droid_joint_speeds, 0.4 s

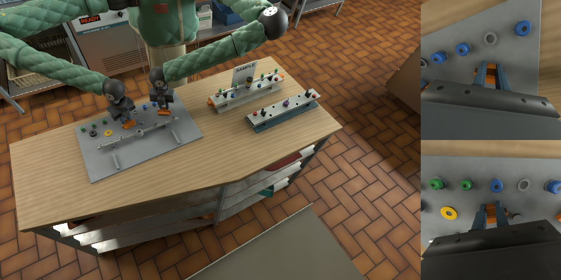R joints 98 69 -115 128 81 -75 36, 581 -350 21, 0 0 -100, -40 92 0, 19. L joints 99 10 -113 113 90 -67 79, 558 -160 21, -1 0 -100, 38 93 0, 19. Torso joints 631. Base. Camera 1357 -246 938, -50 22 -84, 33 94 5

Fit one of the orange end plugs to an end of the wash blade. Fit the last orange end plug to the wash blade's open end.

[0.03, 0.01, 0.03, 0.02, 0.04, -0.05, -0.01, 1.00, 0.03, 0.01, 0.04, 0.01, 0.04, -0.03, -0.01, 0.99, 0.001, 0.000, 0.000, 0.000]
